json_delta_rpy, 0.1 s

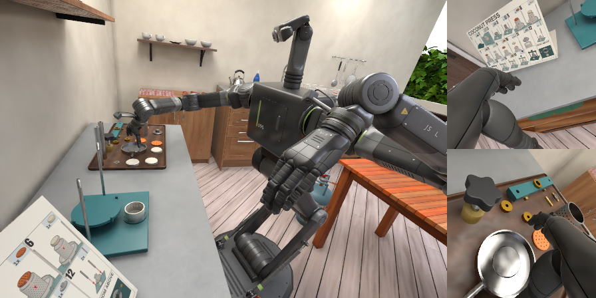R 505 -463 60, -1 1 -100, 14 -99 -1, 96, tips 15 -31 112, 21 124 112, 4 125 113, -12 125 110, -29 120 89. L 344 366 295, 0 0 -100, -100 1 0, 96, tips 15 12 123, 21 -106 124, 4 -106 125, -13 -107 122, -28 -104 102. Base. Camera 657 587 535, -50 -76 -42, -86 49 13

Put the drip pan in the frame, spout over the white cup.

{"right": {"position": {"x": -0.2, "y": -0.1, "z": -0.4}}}
